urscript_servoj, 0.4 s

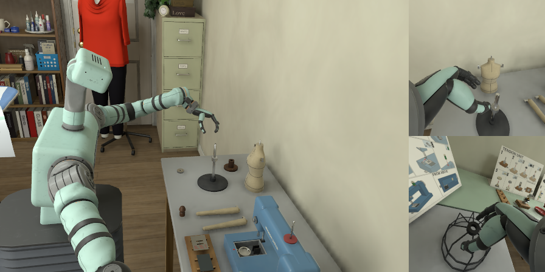R joints 34 75 -23 70 64 -95 152, 504 -687 69, 39 -16 -91, -39 -92 0, 39, tips 13 4 104, 13 75 105, 5 37 62. L joints 45 66 -12 105 95 -74 81, 577 254 241, 12 -66 -75, -98 -18 0, 44, tips 13 -11 104, 18 -67 106, 3 -68 106. Torso joints 207. Base. Camera 231 -1056 860, 21 88 -43, 98 -21 6
servoj([0.5915, 1.3160, -0.4095, 1.2191, 1.1119, -1.6652, 2.6549]) # right
rq_move(131) # right
set_thumb([0.013, 0.004, 0.104]) # right
set_index([0.013, 0.075, 0.105]) # right
set_middle([0.005, 0.037, 0.062]) # right
servoj([0.7928, 1.1575, -0.2064, 1.8393, 1.6621, -1.2938, 1.4144]) # left
rq_move(116) # left
set_thumb([0.013, -0.011, 0.104]) # left
set_index([0.018, -0.067, 0.106]) # left
set_middle([0.003, -0.068, 0.106]) # left
set_torso([0.207])
set_base([0.000, 0.000, 0.0000])

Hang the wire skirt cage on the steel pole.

servoj([0.5907, 1.3152, -0.4104, 1.2188, 1.1071, -1.6610, 2.6558]) # right
rq_move(153) # right
set_thumb([0.013, 0.008, 0.104]) # right
set_index([0.013, 0.068, 0.105]) # right
set_middle([0.005, 0.036, 0.063]) # right
rq_move(115) # left
set_thumb([0.013, -0.011, 0.105]) # left
set_base([0.000, 0.000, -0.0003])
